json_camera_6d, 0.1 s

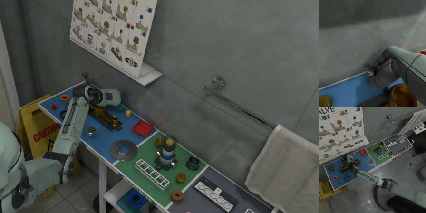R -248 -39 1494, -23 16 96, 97 -5 24, 6, tips 20 36 148, 22 70 150, 8 53 77, -14 51 69. Camera 988, 12 -76 -64
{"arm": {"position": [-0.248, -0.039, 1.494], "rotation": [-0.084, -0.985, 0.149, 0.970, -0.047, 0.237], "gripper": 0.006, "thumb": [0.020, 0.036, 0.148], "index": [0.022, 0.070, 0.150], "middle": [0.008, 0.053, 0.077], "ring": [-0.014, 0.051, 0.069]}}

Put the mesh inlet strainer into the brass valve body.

{"arm": {"position": [-0.247, -0.041, 1.490], "rotation": [-0.084, -0.985, 0.149, 0.970, -0.047, 0.237], "gripper": 0.000, "thumb": [0.022, 0.052, 0.144], "index": [0.025, 0.055, 0.145], "middle": [0.008, 0.053, 0.076], "ring": [-0.014, 0.051, 0.068]}}
